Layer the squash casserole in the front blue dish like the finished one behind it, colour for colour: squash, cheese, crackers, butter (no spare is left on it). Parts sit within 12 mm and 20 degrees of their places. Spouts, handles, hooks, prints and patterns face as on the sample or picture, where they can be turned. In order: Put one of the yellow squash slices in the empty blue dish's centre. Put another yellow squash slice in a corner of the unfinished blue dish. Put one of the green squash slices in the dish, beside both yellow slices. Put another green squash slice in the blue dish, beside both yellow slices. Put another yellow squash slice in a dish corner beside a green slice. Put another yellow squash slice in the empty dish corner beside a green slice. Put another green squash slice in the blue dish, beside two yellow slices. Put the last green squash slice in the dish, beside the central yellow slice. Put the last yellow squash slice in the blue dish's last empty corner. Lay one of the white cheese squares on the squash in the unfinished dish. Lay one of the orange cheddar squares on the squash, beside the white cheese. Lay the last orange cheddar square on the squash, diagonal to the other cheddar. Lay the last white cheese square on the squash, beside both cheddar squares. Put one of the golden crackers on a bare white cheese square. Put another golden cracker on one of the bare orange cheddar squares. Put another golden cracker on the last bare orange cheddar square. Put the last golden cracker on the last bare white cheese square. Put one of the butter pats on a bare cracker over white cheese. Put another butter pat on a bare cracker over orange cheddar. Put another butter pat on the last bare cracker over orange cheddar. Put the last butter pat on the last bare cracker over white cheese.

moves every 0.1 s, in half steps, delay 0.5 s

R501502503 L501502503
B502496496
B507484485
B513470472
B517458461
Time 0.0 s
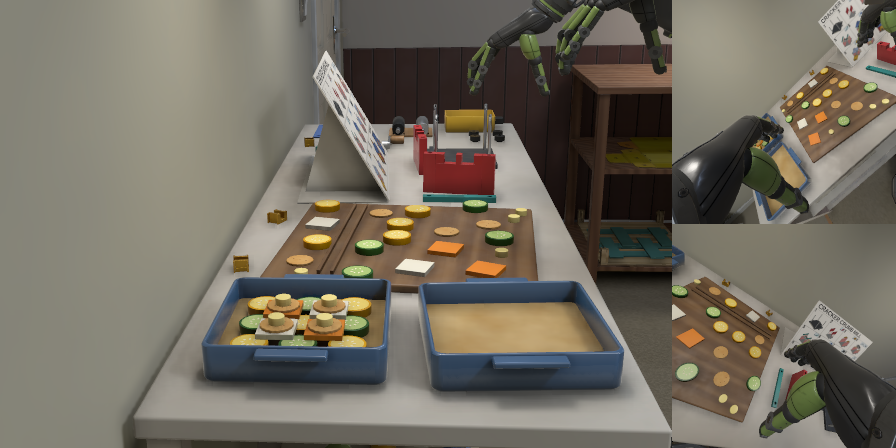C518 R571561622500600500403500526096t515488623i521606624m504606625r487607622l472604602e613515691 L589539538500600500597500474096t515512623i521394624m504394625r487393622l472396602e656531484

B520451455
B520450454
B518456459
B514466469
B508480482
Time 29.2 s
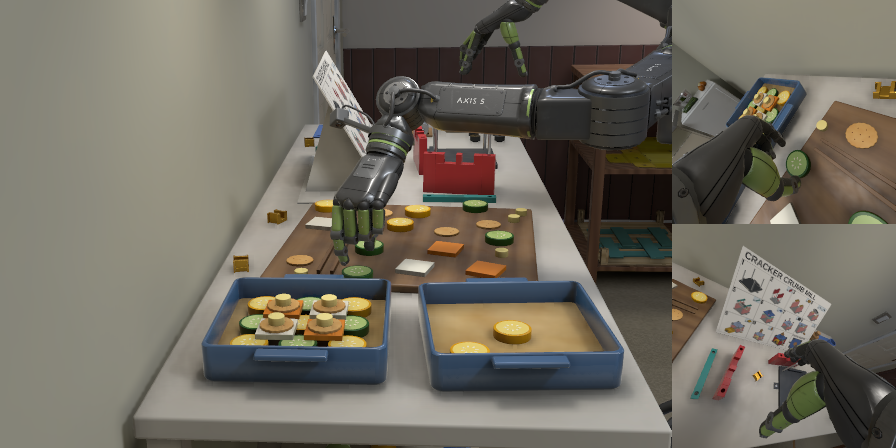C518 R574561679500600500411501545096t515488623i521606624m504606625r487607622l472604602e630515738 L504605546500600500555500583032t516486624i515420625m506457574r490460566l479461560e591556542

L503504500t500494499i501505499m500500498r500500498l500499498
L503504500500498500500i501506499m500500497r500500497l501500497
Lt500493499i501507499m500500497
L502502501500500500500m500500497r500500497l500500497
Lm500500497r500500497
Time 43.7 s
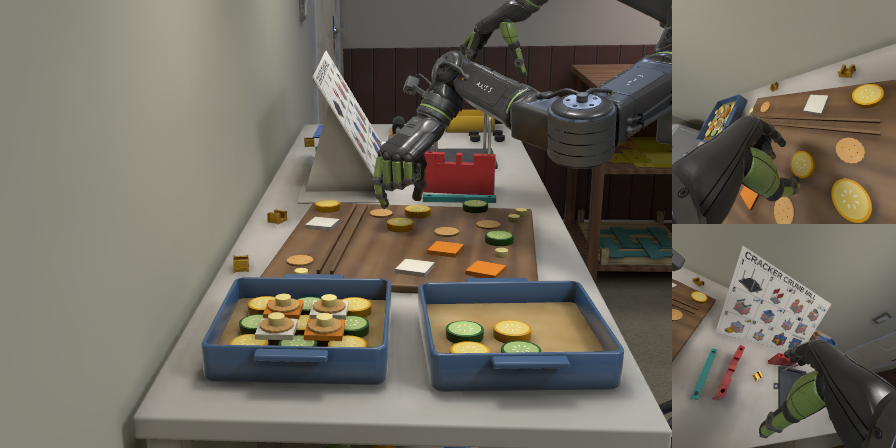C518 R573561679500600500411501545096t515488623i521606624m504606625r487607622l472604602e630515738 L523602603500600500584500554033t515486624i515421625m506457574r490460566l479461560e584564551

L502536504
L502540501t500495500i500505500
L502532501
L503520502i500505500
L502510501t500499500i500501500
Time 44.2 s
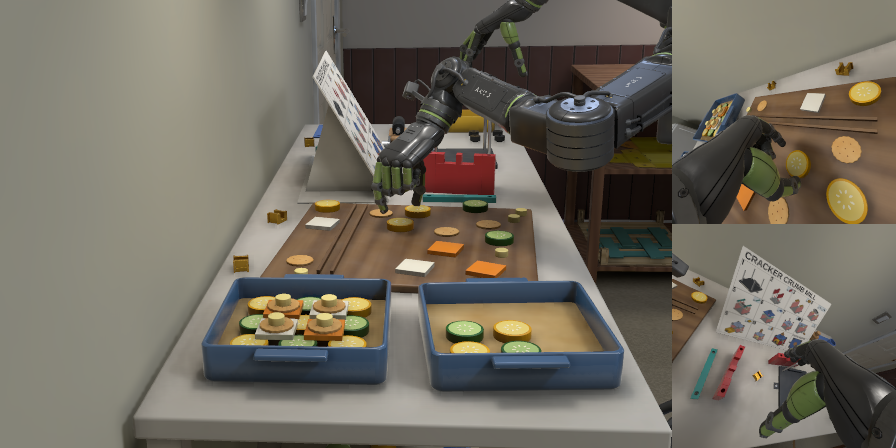C518 R574561679500600500411501545096t515488623i521606624m504606625r487607622l472604602e630515738 L523606604500600500584500554033t515486624i515421625m506457574r490460566l479461560e584566552

Lt500494500i501505500m500500498r500500498l500499498
Lt500493499i501506499m500500497r500500497l501500497
Lt500492499i501507499m500500497r500500497l501500497
Li501507499m500500497r500500497l501500497
Lm500500497r500500497
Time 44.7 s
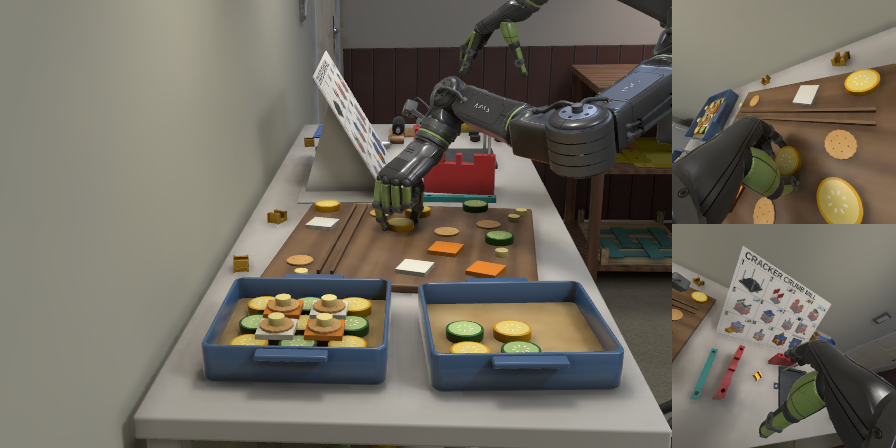C518 R574561679500600500411501545096t515488623i521606624m504606625r487607622l472604602e630515738 L523612604500600500584500554027t515483624i515425625m506457574r490460566l479461560e584568552

L504504501m500500497r500500497l500500498
L504494501
L504476498m500500497r500499498l500499498
L506450489
L511434473
L522446443500498500500m500499498r500499499l500499499
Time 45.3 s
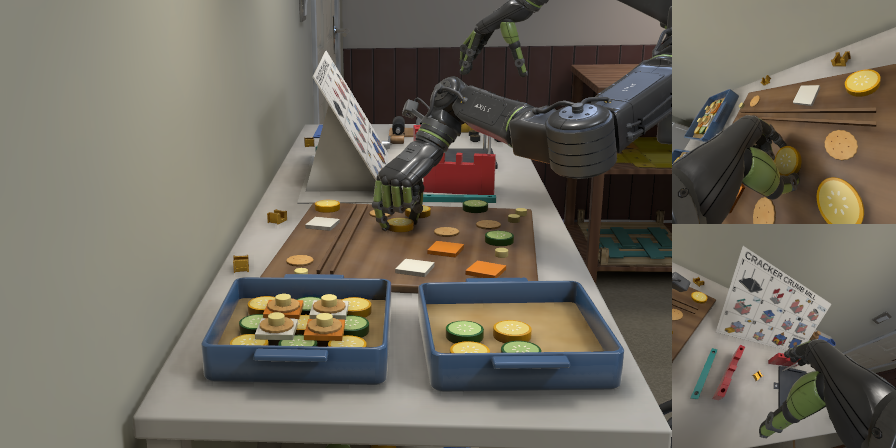C518 R574561679500600500411501545096t515488623i521606624m504606625r487607622l472604602e630515738 L523612604499600500584501554026t515482624i515425625m506456569r490460562l479461556e584568552

L533466414500496500500
L537486399500496500500
L536496396500494500500t501493499r499499499
L537500399500494500500
L537500399500494500500e584410465
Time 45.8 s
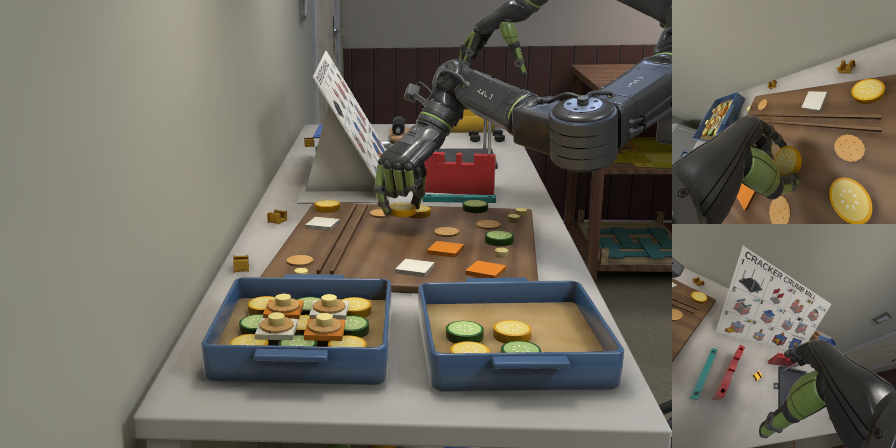C518 R573561679501600500411501545096t515488623i521606624m504606625r487607622l472604602e630515738 L524603601500600500584500554026t515482624i515425625m506456566r490460559l479460553e585564550

L538500397500494500500
L536500396500494500500
L536500396500494500500
L535500398500494500500
L535500398500494500500
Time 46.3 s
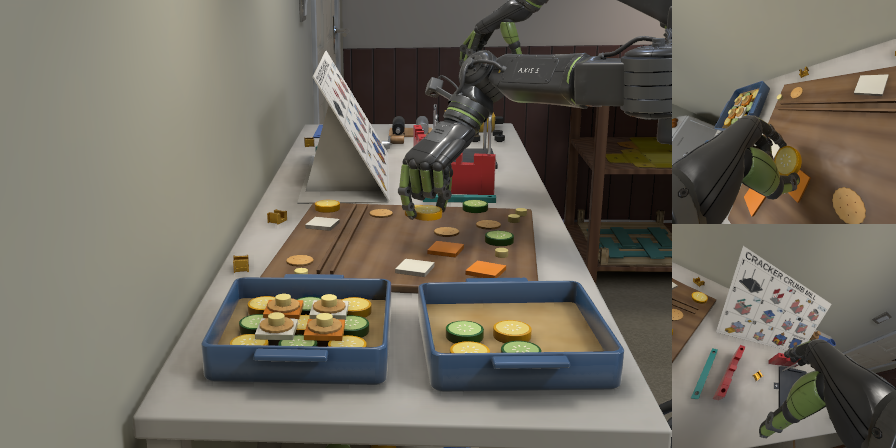C518 R574561679501600500411501545096t515488623i521606624m504606625r487607622l472604602e630515738 L534599572500600500581501558026t516482624i515425625m506455564r490458558l478459552e610537531

L535500398500494500500
L535498398500494500500
L535498398500494500500
L535500398497494500500e537492501
L535502398497494500500e530496501
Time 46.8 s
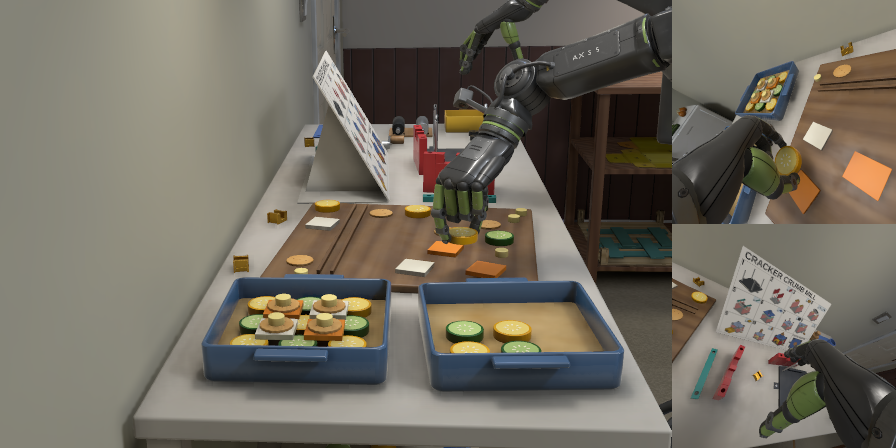C518 R574561679500600500411501545096t515488623i521606624m504606625r487607622l472604602e630515738 L543599546500600500578500562026t516482624i515425625m506455564r490458558l478459552e626523529

L535500398500494500500
L535500398500494500500
L534500399
L534504402497496500500
L531518412
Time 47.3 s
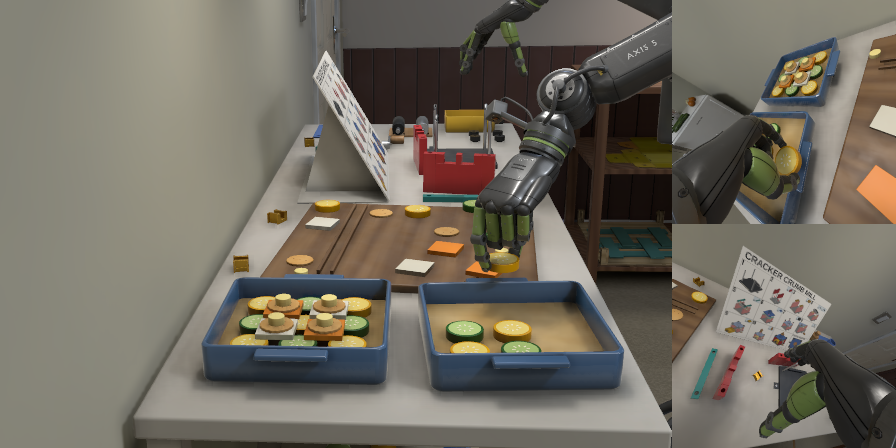C518 R574561679500600500411501545096t515488623i521606624m504606625r487607622l472604602e630515738 L553599514500600500574500567026t516482624i515425625m506455564r490458558l478459552e641516530

L525534430
L513544462
L504548488
L502540501
L502526504
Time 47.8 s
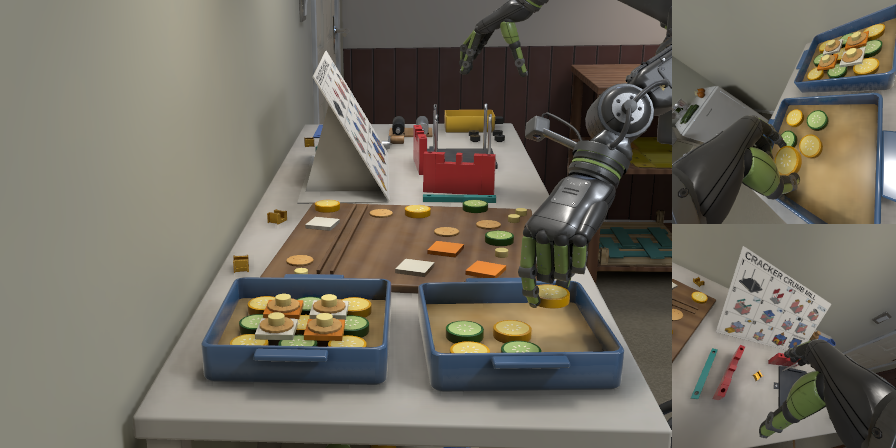C518 R574561679500600500411501545096t515488623i521606624m504606625r487607622l472604602e630515738 L562599489500600500572500570026t516482624i515425625m506455564r490458558l478459552e644517530

L503512502
hold
hold
hold
hold
